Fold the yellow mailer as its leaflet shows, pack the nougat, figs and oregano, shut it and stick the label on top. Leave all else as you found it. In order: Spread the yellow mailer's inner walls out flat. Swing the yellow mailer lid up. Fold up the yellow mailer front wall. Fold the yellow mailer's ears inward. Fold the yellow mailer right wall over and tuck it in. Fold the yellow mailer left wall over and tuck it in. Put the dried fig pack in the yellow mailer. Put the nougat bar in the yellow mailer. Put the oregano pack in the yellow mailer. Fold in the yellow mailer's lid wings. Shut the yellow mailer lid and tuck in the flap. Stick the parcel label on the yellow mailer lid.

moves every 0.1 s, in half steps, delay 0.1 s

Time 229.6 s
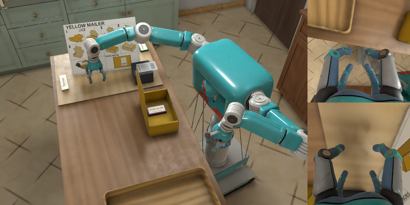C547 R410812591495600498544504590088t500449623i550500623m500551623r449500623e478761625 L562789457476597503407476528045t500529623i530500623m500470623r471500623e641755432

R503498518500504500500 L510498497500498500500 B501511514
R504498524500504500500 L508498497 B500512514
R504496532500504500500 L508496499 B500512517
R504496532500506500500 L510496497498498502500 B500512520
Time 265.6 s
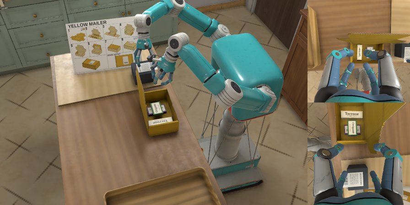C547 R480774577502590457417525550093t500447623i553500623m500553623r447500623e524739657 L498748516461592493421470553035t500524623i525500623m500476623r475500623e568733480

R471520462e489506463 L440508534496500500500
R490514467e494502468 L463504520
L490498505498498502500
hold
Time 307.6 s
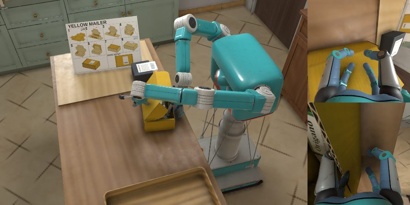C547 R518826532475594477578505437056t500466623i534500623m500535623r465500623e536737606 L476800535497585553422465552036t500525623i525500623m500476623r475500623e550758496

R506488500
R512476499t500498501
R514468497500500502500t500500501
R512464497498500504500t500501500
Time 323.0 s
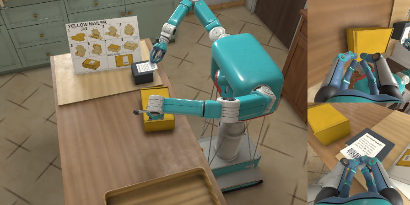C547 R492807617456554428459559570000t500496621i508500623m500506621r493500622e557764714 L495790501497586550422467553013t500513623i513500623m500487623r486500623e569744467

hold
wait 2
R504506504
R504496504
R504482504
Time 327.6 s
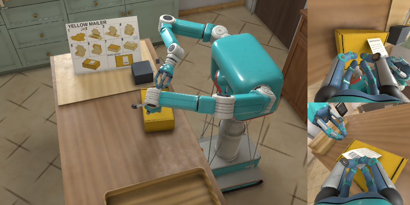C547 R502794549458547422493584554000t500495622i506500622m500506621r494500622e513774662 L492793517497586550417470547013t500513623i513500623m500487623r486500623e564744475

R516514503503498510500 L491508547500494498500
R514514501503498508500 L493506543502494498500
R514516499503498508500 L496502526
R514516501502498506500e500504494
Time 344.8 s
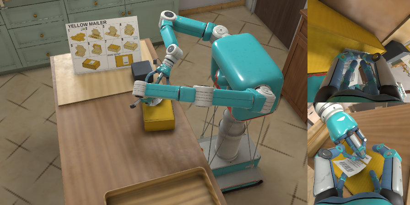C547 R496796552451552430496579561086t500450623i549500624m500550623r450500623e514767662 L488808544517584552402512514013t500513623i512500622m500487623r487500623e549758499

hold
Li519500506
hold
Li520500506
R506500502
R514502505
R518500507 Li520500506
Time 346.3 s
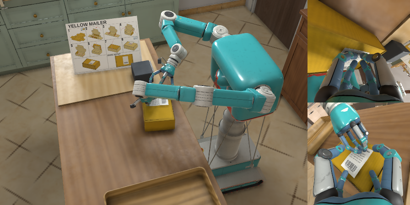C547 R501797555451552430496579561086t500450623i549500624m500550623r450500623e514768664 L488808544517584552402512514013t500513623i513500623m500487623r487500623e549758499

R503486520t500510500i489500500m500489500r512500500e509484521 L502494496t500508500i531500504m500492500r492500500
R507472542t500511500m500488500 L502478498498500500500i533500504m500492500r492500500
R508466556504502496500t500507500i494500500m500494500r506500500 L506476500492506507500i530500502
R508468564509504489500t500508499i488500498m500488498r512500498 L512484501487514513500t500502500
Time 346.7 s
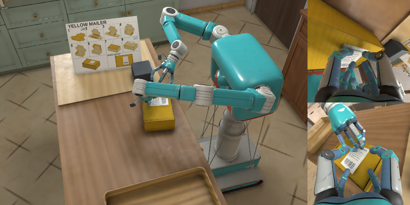C547 R502793563451553431498578562066t500460623i540500624m500540623r460500623e518763672 L488804544516585550402510515028t500521623i533500626m500480623r479500623e550755500

R509468572517506481500t500502500i497500500m500497500r503500500 L516492501481520517500i512500500
R511470579522510472500t500509498i487500497m500487497r513500497 L518496503477524520500i504500500
R512468583524512470500t500500501i502500501m500502501r498500501 L520496505477526520500i497500500
R512470583524512470500e541464539 L520496507477526520500i484500499
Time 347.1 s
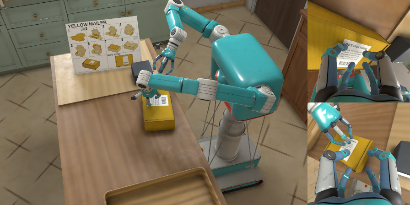C547 R504787580458571443515567573051t500467622i531500622m500531622r469500622e527754683 L492804544511594533405500531030t500521623i542500626m500478623r478500623e553746500

R514470583524512470500t500496501i506500501m500506501 L520496505475528518500i481500498
R514470583526512470500 L520498505473528516500i484500498
R513472581528514472500 L520498505473528514500i491500498
R511470579528514474500 L520500505475526512500
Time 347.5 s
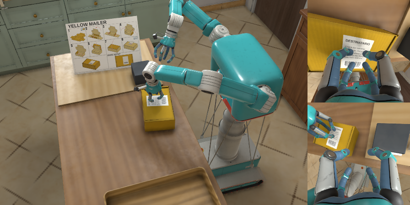C547 R507781599471588462535546581060t500463623i537500623m500537623r464500623e534749690 L496804545504599512414497551030t500521623i524500624m500478623r478500623e557739504

R511470581526516474500 L516506505479522509500i498500499
R511472579526516476500 L514512503484516505500e507486522
R507482550519510485500 L508516501492508503500
R503492516 L506518502
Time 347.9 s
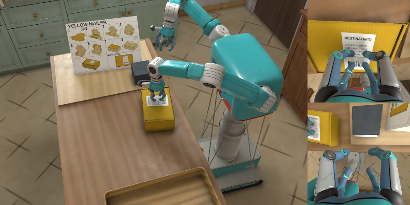C547 R509776615483597481549525583061t500463623i537500623m500537623r464500623e537746692 L498807545500600500421500562030t500521623i522500623m500478623r478500623e558736509

L502518500
R502498500 L502512500
L502506500
hold
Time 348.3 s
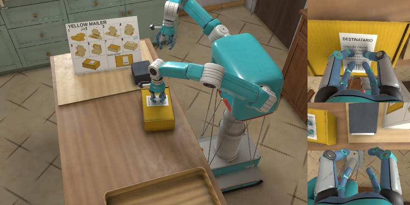C547 R509776615483597482549524584061t500463623i537500623m500537623r464500623e537746692 L498810545499600500421499562029t500521623i522500623m500478623r478500623e558736508

L502506500
L502504500t500501501
L504490500
L508472499
L524468502
L545480507
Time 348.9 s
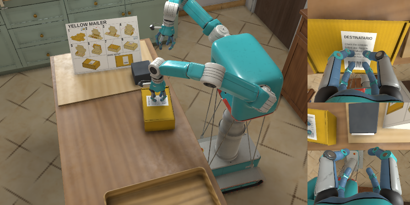C547 R508776615483597482549524584061t500463623i537500623m500537623r464500623e537746692 L501806545500600500421500562030t500522624i522500623m500478623r478500623e560733507

L545498507
L530512504t500500499
L516518501
L508516501
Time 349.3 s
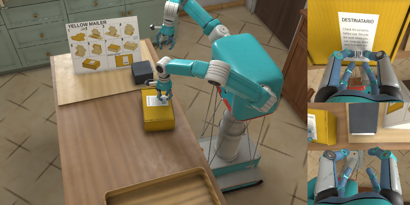C547 R509776615483597482549524584061t500463623i537500623m500537623r464500623e537746692 L507808546500600500421500562030t500522623i522500623m500478623r478500623e563730505

L504512502
L502510500
L502506500
L502504500
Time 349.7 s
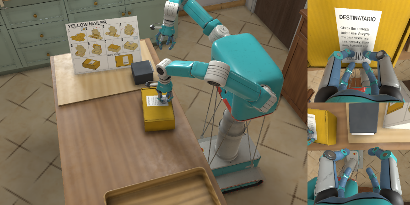C547 R509776615483597482549524584061t500463623i537500623m500537623r464500623e537746692 L508810546499600500421500562030t500522623i522500623m500478623r478500623e562730505

Lt500500501
L502502500
L502488500i500500501
L502468498
L499454486502500502500e517480491
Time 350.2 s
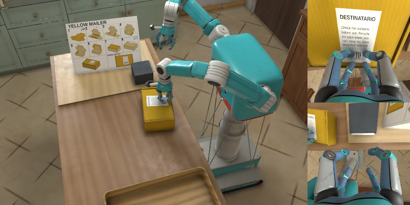C547 R509777615483597482549524584061t500463623i537500623m500537623r464500623e537746692 L508808546500600500421500562030t500522623i522500623m500478623r478500623e563730505

L498452472504500506500
L493454458507500510500
L490456447509500511500
L490454443509500511500
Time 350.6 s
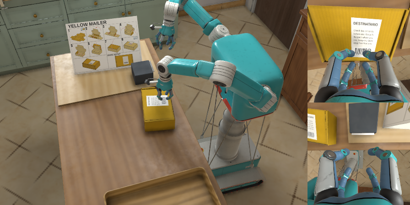C547 R509776615483597482549524584061t500463623i537500623m500537623r464500623e537746692 L506797537493600505422492561030t500522624i522500624m500478623r478500623e569725497

L494456446509500511500
L496470466
L499488488
hold
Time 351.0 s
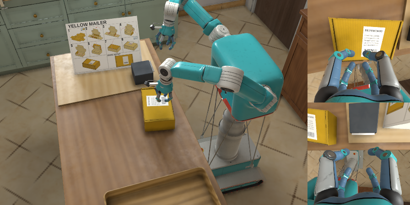C547 R509776615483597482549524584061t500463623i537500623m500537623r464500623e537746692 L505791530488599509422485561030t500522624i522500624m500478623r478500623e573724490

hold
L493506511498500498500t500503500i503500500m500497500r497500500
L483514521496500496500t500511500i511500500m500489500r489500500
L478518528496500494500t500516500i517500500m500483500r483500500
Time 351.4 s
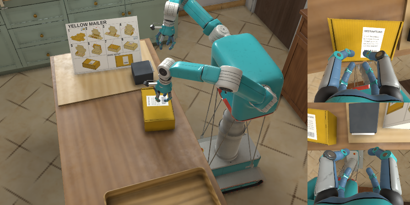C547 R509776615483597482549524583061t500463623i537500623m500537623r464500623e537746692 L503793532490599507422488561037t500526624i525500624m500475623r475500623e570725493

L480518525496500494500m500486500r486500500
L482518525496500494500
L482516525496500494500
L480516525496500494500
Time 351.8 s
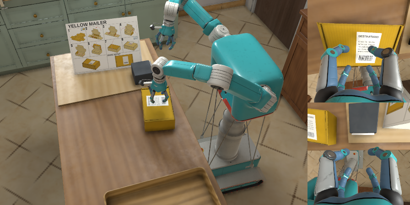C547 R509776615483597482549524584061t500463623i537500623m500537623r464500623e537746692 L498798538495600504421494562063t500538624i539500624m500462623r462500623e563731500

L480518525496500494500
L480518525496500494500
L482518523496500496500
L489526517496500498500
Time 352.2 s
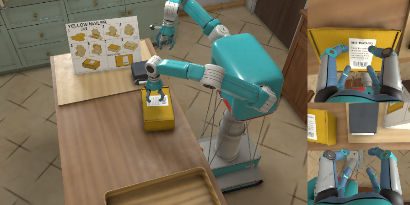C547 R509776615483597482549524584061t500463623i537500623m500537623r464500623e537746692 L493802543499600501421499562063t500538624i539500624m500461623r461500623e557738509

L497532508
L500528502500500500500
L500520500
L500514500
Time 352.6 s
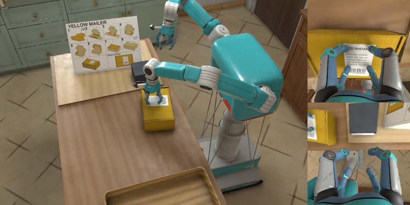C547 R509776615483597482549524584061t500463623i537500623m500537623r464500623e537746692 L492809544500600500421500562063t500538624i539500624m500461623r461500623e555741510

L502510500
hold
L502508500t500501500
hold
L502506500
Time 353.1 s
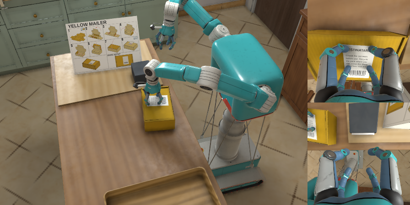C547 R509776615483597482549524584061t500463623i537500623m500537623r464500623e537746692 L492809544498600500421499562063t500538623i539500623m500461623r461500623e555741510

L502490500t500501500e502496506
L506474500
L524472502
L546482503
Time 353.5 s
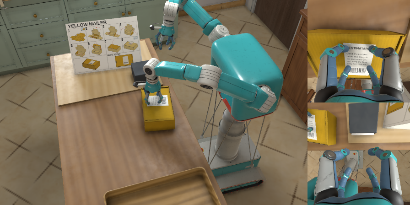C547 R508777615483597482549524584061t500463623i537500623m500537623r464500623e537746692 L494806544500600500421500562064t500539623i539500624m500461623r461500623e557738509

L554490502
L550496503
L532508502
L512518501
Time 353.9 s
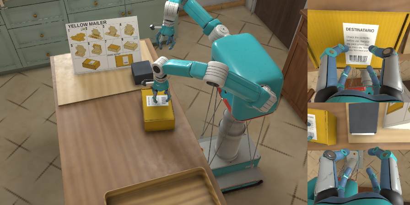C547 R509776615483597482549524584061t500463623i537500623m500537623r464500623e537746692 L504806545499600500421500562064t500539623i539500624m500461623r461500623e562731505

L502518500
L500512500
L502508500
L502508500
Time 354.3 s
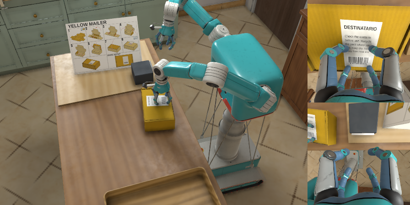C547 R509776615483597482549524584061t500463623i537500623m500537623r464500623e537746692 L504809544499600500421500562064t500539623i539500623m500461623r461500623e561732505

Li499500500
Li499500500
hold
L502502500
L502480500
L506454496t500499500
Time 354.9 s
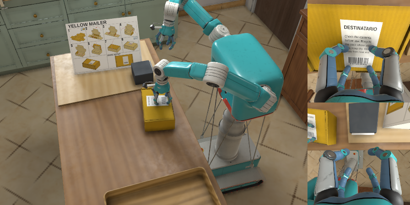C547 R509776615483597482549524584061t500463623i537500623m500537623r464500623e537746692 L504809544499600500421500562064t500539623i539500623m500461623r461500623e561732505

L520442477502498504500e533462478
L539448453503496508500e551450455
L552454436503496508500e564450436
L553458430505494510500e569456429
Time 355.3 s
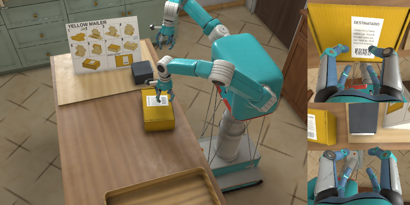C547 R509776615483597482549524584061t500463623i537500623m500537623r464500623e537746692 L510799537496600501420496560064t500538623i538500623m500461623r461500623e572722496

L553458428505494510500e575464425
L555456428505494510500e573482415
L555458428505494510500e570502405
L555458428503494510500e572514405
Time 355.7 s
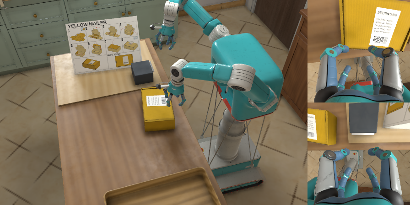C547 R509776615483597482549524584061t500463623i537500623m500537623r464500623e537746692 L521790521487599505418487556064t500538623i538500623m500461623r461500623e588718477

L555458428503494510500e574524409
L555458428505494510500e577528417
L555458428505494508500e577538423
L552460434505496508500e570540437
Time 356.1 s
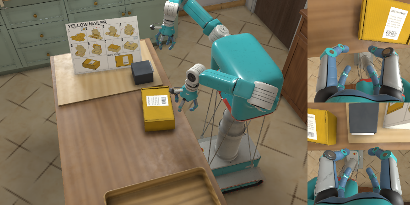C547 R509776615483597482549524584061t500463623i537500623m500537623r464500623e537746692 L532782507480598507417480552064t500538623i538500623m500461623r461500623e601722462

L531476460
hold
hold
L500498502
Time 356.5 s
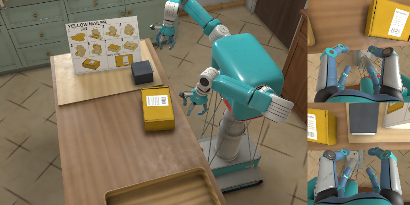C547 R509776615483597482549524584061t500463623i537500623m500537623r464500623e537746692 L539777498476597509417475550064t500538623i538500623m500461623r461500623e611728453

L502496500500498500500
L502496500
hold
hold
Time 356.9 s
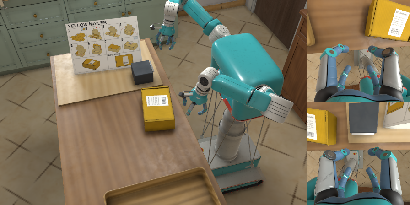C547 R509776615483597482549524584061t500463623i537500623m500537623r464500623e537746692 L538777498477597508417476550064t500538623i538500623m500461623r461500623e611728453

hold
hold
hold
hold
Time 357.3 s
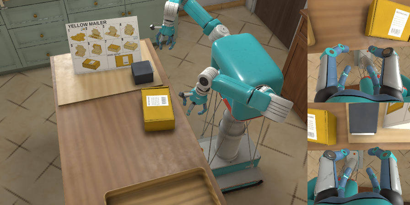C547 R509776615483597482549524584061t500463623i537500623m500537623r464500623e537746692 L538777498477597508417476550064t500538623i538500623m500461623r461500623e611728453

hold
hold
hold
hold
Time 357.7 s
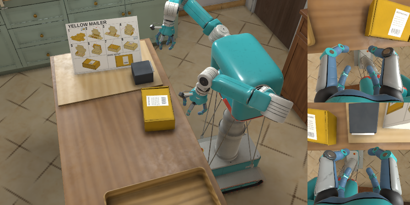C547 R509776615483597482549524584061t500463623i537500623m500537623r464500623e537746692 L538777498477597508417476550064t500538623i538500623m500461623r461500623e611728453

done
